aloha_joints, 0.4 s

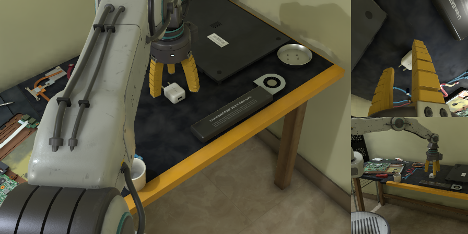R joints -2 81 43 57 76, 638 17 36, 0 0 -100, -97 -26 0, 75. Torso joints 330. Camera -100 -145 723, 67 15 -73, 15 -99 -7
[-0.029, 1.409, 0.745, 0.989, 1.335, 0.75, 0.330]

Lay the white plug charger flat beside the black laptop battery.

[-0.029, 1.486, 0.656, 1.003, 1.321, 0.35, 0.330]
